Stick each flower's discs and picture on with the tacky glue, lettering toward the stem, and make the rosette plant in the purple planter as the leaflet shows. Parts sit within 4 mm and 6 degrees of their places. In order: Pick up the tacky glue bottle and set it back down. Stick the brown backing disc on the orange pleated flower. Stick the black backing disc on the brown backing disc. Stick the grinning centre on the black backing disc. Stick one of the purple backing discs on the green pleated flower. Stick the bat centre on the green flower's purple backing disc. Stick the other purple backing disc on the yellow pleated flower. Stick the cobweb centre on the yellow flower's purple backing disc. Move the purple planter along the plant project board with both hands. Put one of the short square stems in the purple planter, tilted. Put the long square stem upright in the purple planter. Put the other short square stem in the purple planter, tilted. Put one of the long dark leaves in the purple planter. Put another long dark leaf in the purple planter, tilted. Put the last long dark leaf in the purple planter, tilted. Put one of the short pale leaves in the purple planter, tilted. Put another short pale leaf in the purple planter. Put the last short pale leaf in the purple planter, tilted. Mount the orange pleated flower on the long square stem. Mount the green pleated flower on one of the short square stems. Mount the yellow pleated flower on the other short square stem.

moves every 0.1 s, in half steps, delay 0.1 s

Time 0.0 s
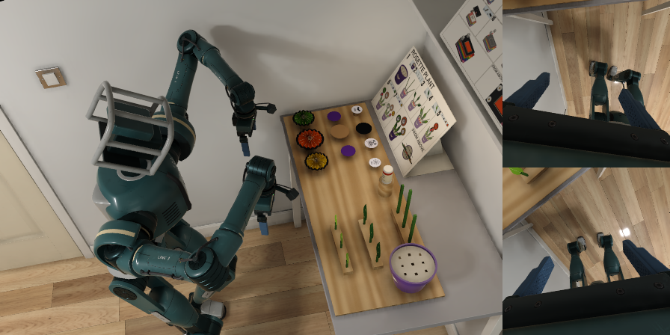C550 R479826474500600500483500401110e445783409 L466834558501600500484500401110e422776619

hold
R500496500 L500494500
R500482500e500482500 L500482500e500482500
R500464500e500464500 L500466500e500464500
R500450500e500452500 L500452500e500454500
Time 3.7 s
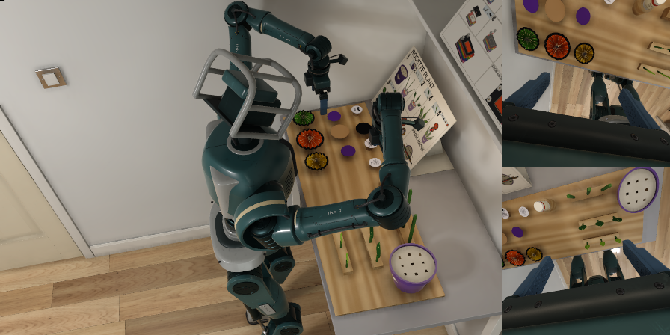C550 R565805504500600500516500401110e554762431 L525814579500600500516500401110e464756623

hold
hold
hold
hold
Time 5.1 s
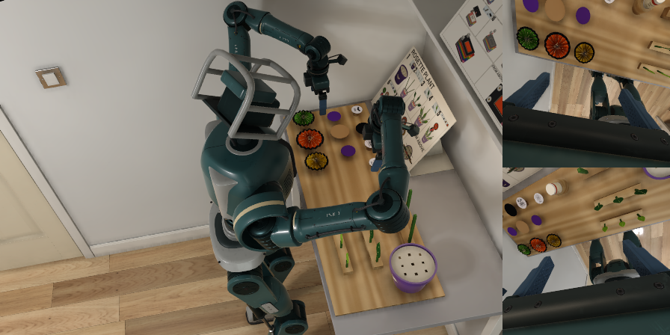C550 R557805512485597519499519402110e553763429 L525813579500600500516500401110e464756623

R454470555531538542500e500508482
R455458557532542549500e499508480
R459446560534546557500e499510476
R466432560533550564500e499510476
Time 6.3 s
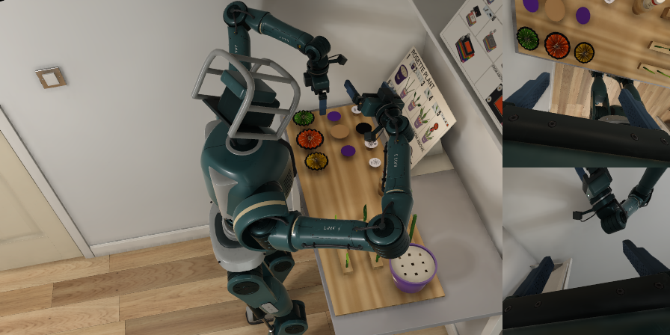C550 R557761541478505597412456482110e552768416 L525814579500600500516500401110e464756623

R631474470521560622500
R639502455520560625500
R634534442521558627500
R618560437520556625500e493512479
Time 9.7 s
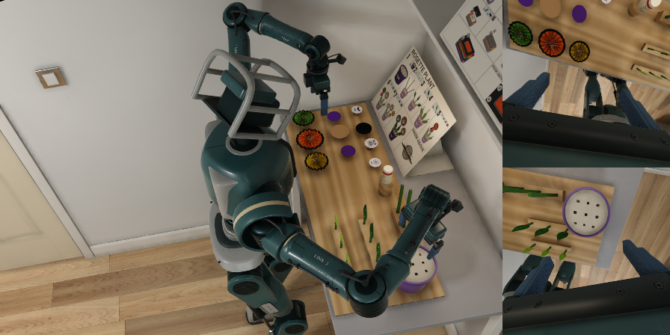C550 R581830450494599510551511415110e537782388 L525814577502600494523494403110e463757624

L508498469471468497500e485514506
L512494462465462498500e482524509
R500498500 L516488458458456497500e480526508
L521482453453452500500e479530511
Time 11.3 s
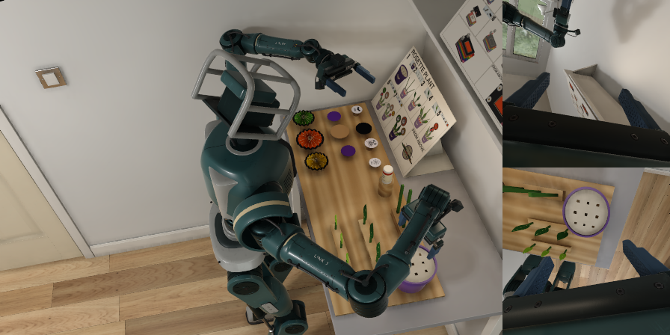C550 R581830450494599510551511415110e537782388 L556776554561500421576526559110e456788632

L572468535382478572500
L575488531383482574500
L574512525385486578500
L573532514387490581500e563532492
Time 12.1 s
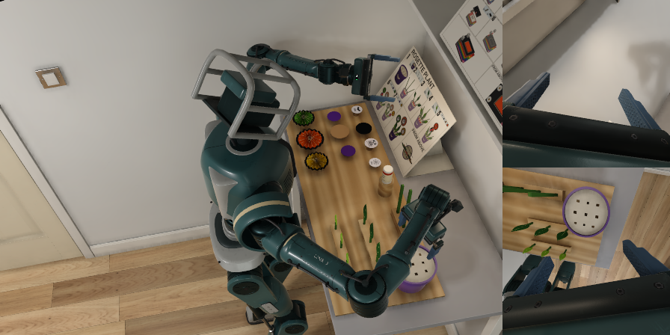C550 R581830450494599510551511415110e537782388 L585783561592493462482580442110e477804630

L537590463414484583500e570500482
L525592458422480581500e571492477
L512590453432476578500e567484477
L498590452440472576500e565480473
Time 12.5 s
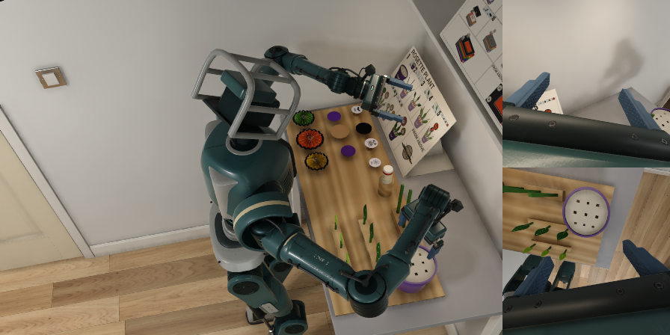C550 R581830450494599510551511415110e537782388 L592801553591527469464515408110e493804626

L487586453451466575500e566472470
L475582457461464572500e560472471
L466574466471462567500e554470470
L459568474480460562500e551468467
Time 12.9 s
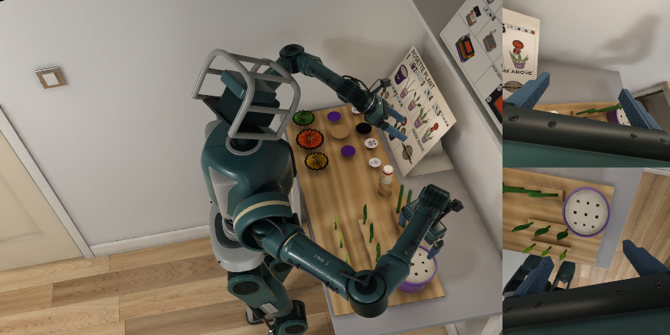C550 R581830450494599510551511415110e537782388 L588819543575561475493470405110e506800620

L454556481488458556500e548464466
L452548489494456550500e542464469
Re500504500 L452540498501456545500e537464467
L453530504506458537500e532464470
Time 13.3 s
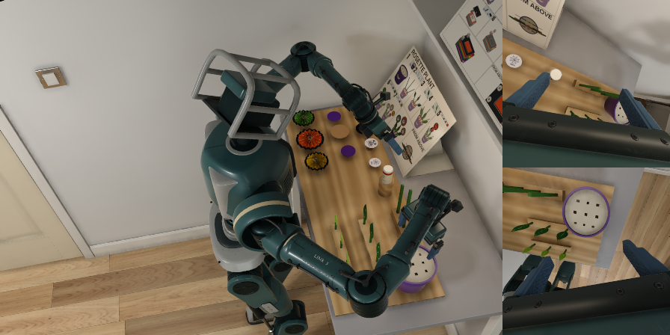C550 R581830450494599510551511415110e537782388 L579830540553584489534468412110e515793613

L454524508510460533500e528464472
L459516512512462528500e523466475
L462510513512466523500e520470474
L466506513514470518500e515474481
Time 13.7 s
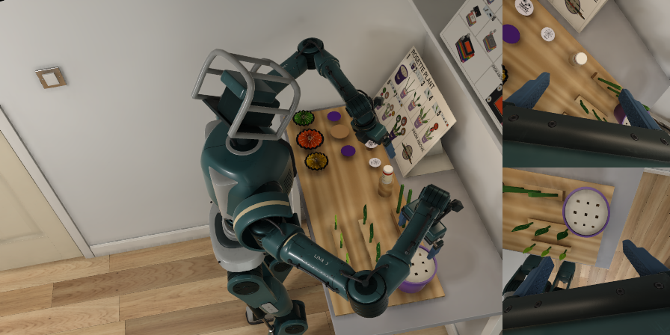C550 R581830450494599510551511415110e537782388 L570835542533594508564484424110e521785607

L472502515514474513500e514476479
L475500513513478511500e511482483
L480498510511482508500e509484486
L487500509507488505500e504488491
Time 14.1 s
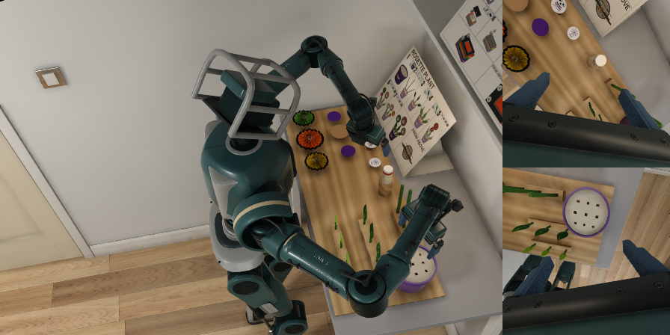C550 R581830450494599510551511415110e537782388 L564835545522595521577497436110e524781603

L492498506505492504500
hold
hold
L500500500500500500500
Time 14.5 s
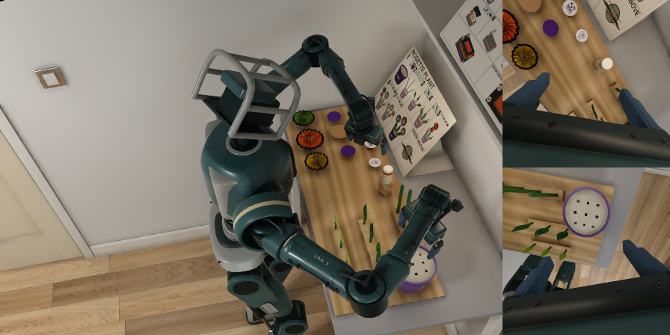C550 R581830450494599510551511415110e537782388 L562835546518595525580500441110e525779602

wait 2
L517524502500500500460
L538548508500500500460
L555572510500500500460
L565582509500500500460
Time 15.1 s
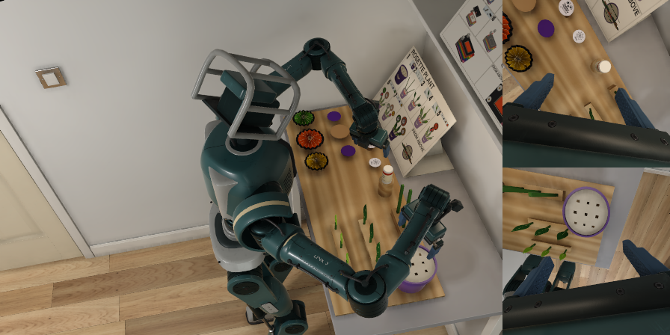C550 R581830450494599510551511415110e537782388 L567841547518595525581500441093e526781601

L567592508500500500465e521540476
L565592507
L550578506
L531562504501500497500
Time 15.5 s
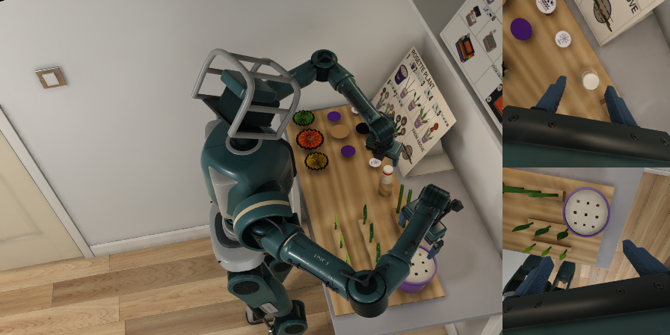C550 R581830450494599510551511415110e537782388 L580859549517595526581501441057e530790596

L514534502
L504512500499500498500
hold
hold
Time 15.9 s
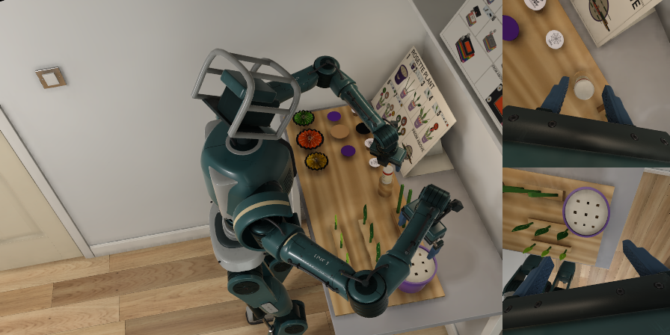C550 R581830450494599510551511415110e537782388 L583866549518595526581501441053e531795594

L500518500
L500538500
L500552500
L500554500
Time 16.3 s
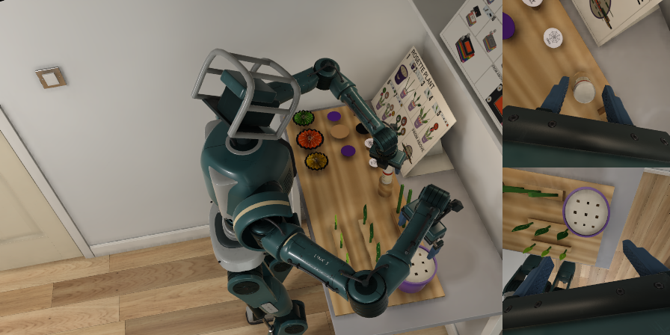C550 R581830450494599510551511415110e537782388 L583871549518595526581500441053e531797594

L501550502499500498500
L499542503
L498526501e501506497
hold
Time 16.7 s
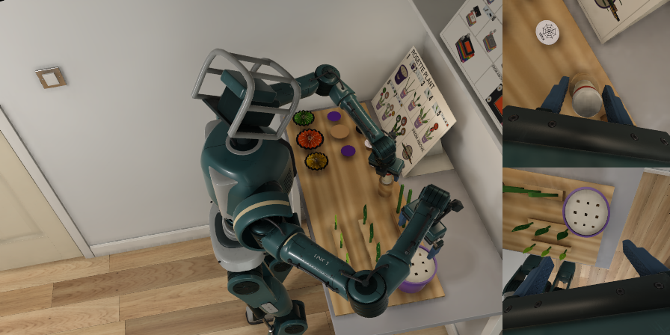C550 R581830450494599510551511415110e537782388 L583880550519595526581500441053e531803593

hold
hold
L500500500500500500475
hold
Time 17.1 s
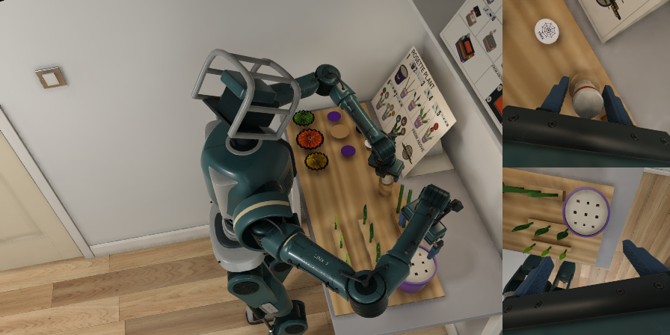C550 R581830450494599510551511415110e537782388 L583881550519595525581500441053e532802592

hold
hold
hold
hold
L500494500500500500495
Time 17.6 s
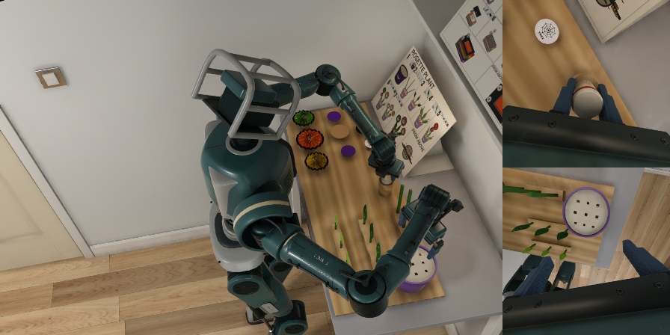C550 R581830450494599510551511415110e537782388 L583881550519595526581500441033e532802592

L500472500
L502446499
L500432500
L497430504
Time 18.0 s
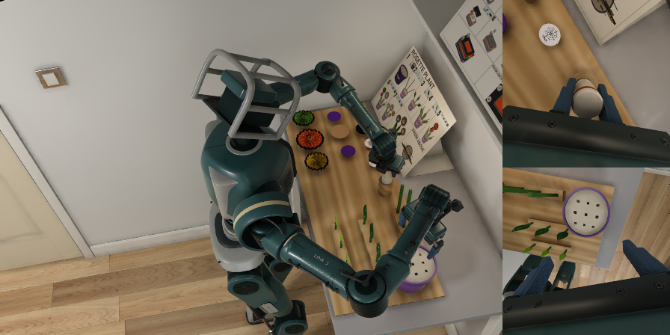C550 R581830450494599510551511415110e537782388 L583873549519595525580499441033e531800593

L488446520
L475466538
L459482564e457478561
L448492581502500499500
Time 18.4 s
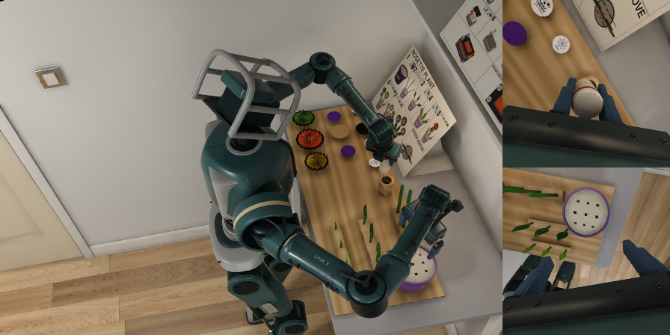C550 R581830450494599510551512415110e537782388 L580864555519595525581499441033e528794599

L444504592
L444516597
L448524595
L449528596e418502558
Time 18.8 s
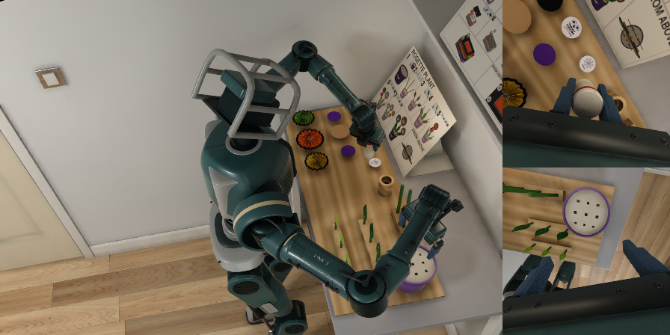C550 R581830450494599510551512415110e537782388 L568865574520595526580499441033e514793614

L451528593e419500549
L453524587
L460522570
L471518549
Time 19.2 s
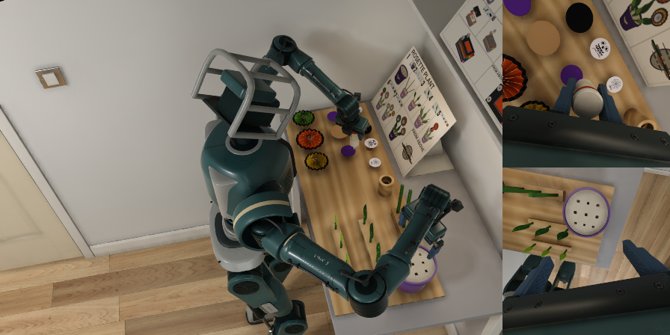C550 R581830450494599510551512415110e537782388 L558871592519595526581500441033e497794625

L485510523
L497504506
hold
hold
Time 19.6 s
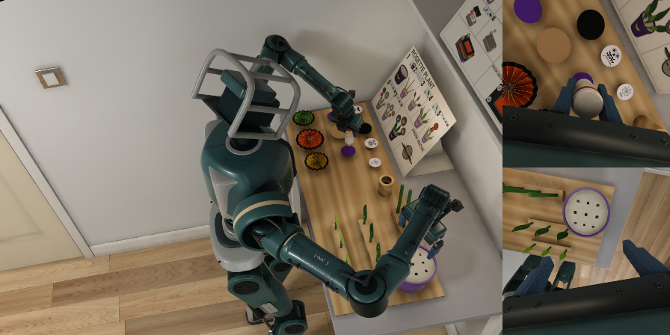C550 R581830450494599510551512415110e537782388 L555873597519595526580500441033e491794628

L498510501
L497522499
L497528499
L497524499
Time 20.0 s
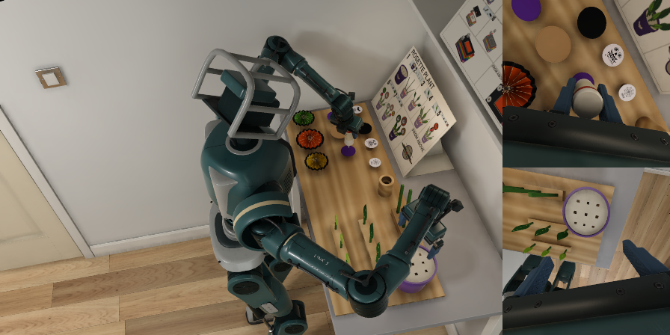C550 R581830450494599510551511415110e537782388 L555876597519595526580500441033e491795627

L497514499
L500502500
L503490505
L510484515
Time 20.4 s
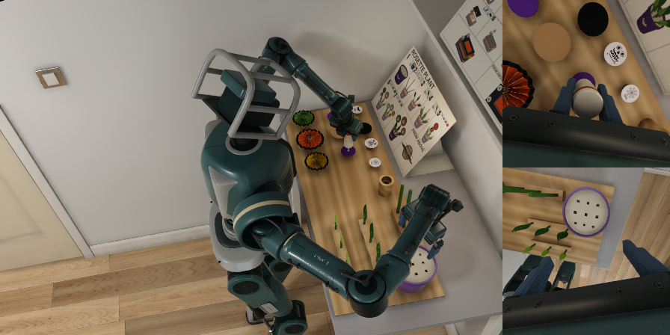C550 R581830450494599510551511415110e537782388 L555878597519595526580500441033e492796627

L526484541
L545488565
L558494585e508488498
L560500590
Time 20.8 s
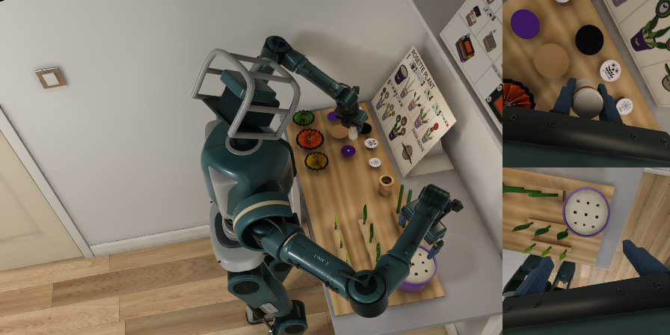C550 R581830450494599510551511415110e537782388 L561875607519595526581500441033e491795628

L559502587
L548506574
L532512549
L514516522
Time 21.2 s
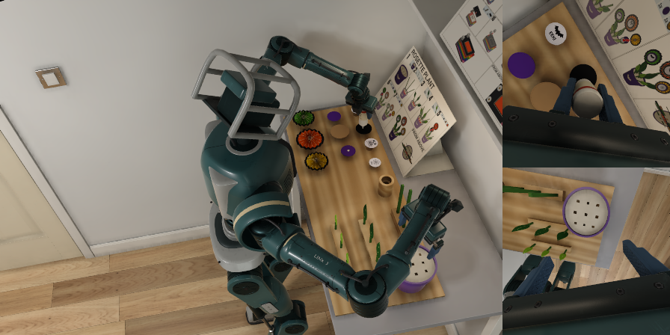C550 R581830450494599510551511415110e537782388 L572876624519595526581500441033e494795626

L505510504
L500502500
L496492500
L488484499
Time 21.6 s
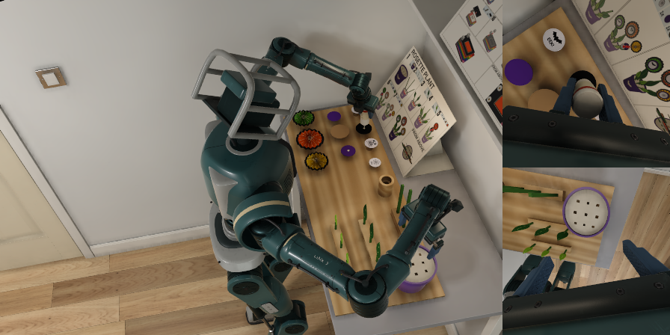C550 R581830450494599510551511415110e537782388 L573878625519595526580500441033e496796626

L470484498
L448488495499500498500
L426494496
L416498494500502500500
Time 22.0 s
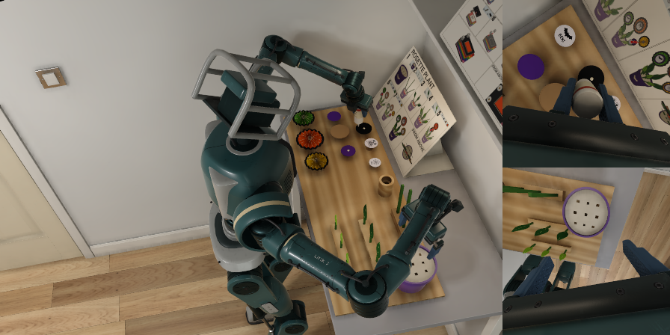C550 R581830450494599510551512415110e537782388 L565875624520595526580499441033e489795628

L420504494
L436508495501500502500
L464514496
L484518499499498503500
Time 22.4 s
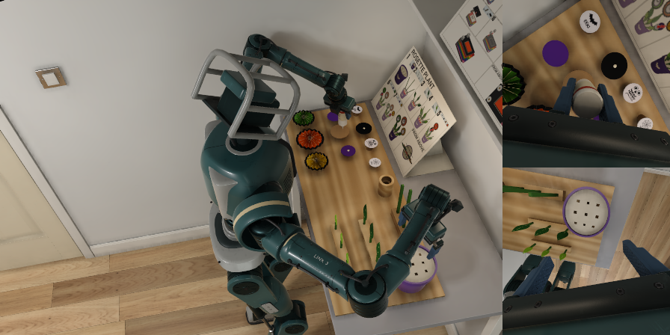C550 R581830450494599510551512415110e537782388 L550876623520594526580500440033e475795631

L496512500
hold
L501492502
L500484509
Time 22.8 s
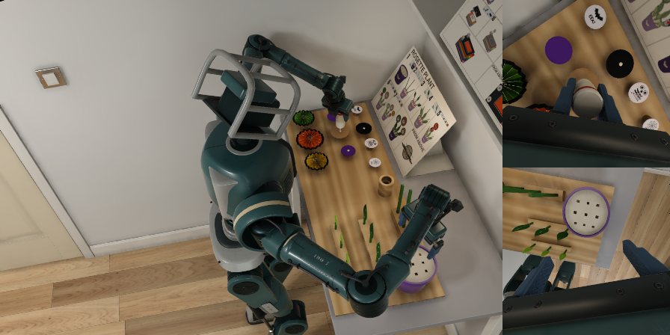C550 R581830450494599510551511415110e537782388 L549878623519595526580500441033e474795632

L497484529
L494490548
L489496571
L486500582502500499500
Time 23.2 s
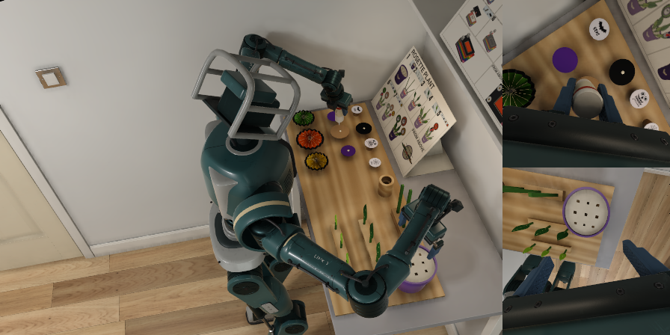C550 R581830450494599510551511415110e537782388 L549875630519595526580500441033e471795632

L485502575
L488504556
L494510532
L498514514
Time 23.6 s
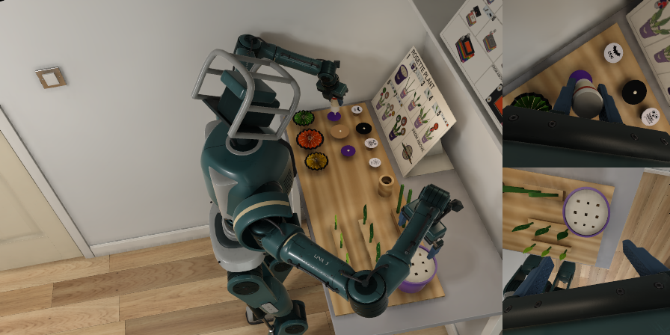C550 R581830450494599510551511415110e537782388 L546876644519595526581500441033e467795632

L499512503
L498502501
L495488498499500503500
L490478498498500510500
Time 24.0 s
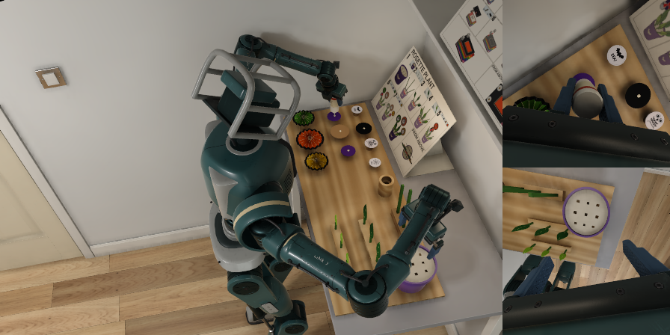C550 R581830450494599510551511415110e537782388 L545878645519595526580501441033e467795632

L475474495497500520500
L459474494496500527500
L441474495496500531500
L430478496494498532500
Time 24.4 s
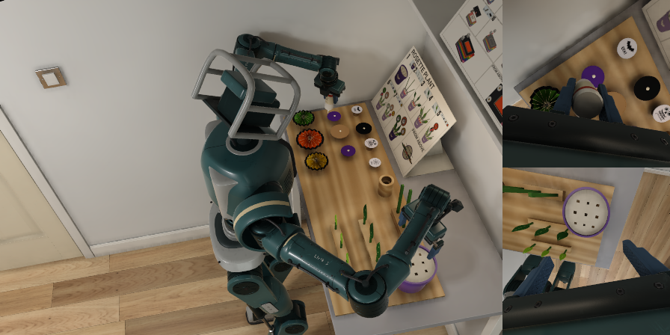C550 R581830450494599510551511415110e537782388 L539872644505597524580511441033e466794632

L425484494494498532500
L427490493496500531500
L443496494498502526500
L464502496497500520500
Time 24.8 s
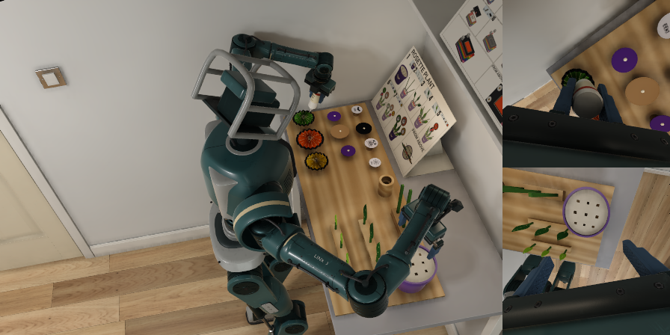C550 R581830450494599510551511415110e537782388 L524869643483596521576526440033e462794632

L485502497
L495502498
hold
hold
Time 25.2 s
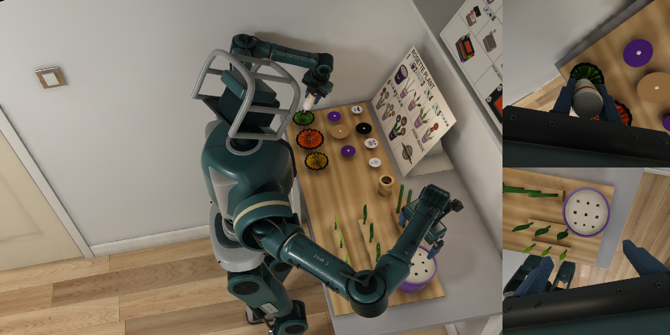C550 R581830450494599510551511415110e537782388 L521870642477595520574530440033e463794632

L500510500
L498520501
L497524499502502499500
L498520501
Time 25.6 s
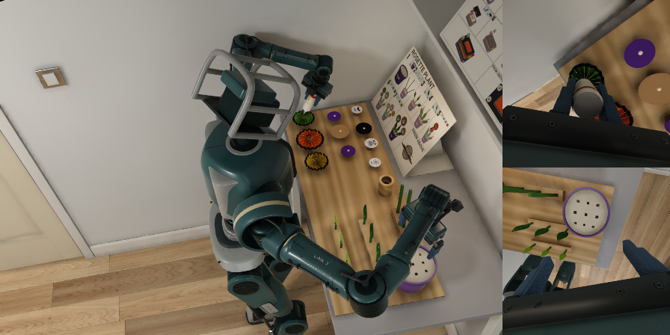C550 R581830450494599510551511415110e537782388 L521872643477595520574530440033e463794632

L499512498
hold
L502490495
L502480486
